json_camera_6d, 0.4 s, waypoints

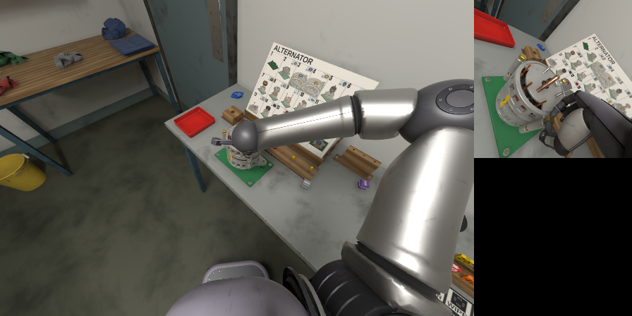R 48 -20 578, 0 58 81, 38 -75 54, 4, tips 15 27 90, 16 48 91, 6 38 53, -9 36 47. Base. Head -6 54. Camera 613, 0 -58 -81
{"arm": {"position": [0.048, -0.020, 0.578], "rotation": [-0.924, -0.312, 0.221, 0.382, -0.750, 0.540], "gripper": 0.004, "thumb": [0.015, 0.027, 0.090], "index": [0.016, 0.048, 0.091], "middle": [0.006, 0.038, 0.053], "ring": [-0.009, 0.036, 0.047]}, "base": [0.000, 0.000, 0.000], "head": [-0.098, 0.949]}

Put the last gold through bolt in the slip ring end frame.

{"arm": {"position": [0.046, -0.020, 0.577], "rotation": [-0.298, -0.778, 0.553, 0.954, -0.246, 0.169], "gripper": 0.000, "thumb": [0.016, 0.034, 0.088], "index": [0.017, 0.042, 0.087], "middle": [0.006, 0.038, 0.053], "ring": [-0.009, 0.036, 0.047]}, "base": [0.000, 0.000, 0.000], "head": [-0.097, 0.948]}
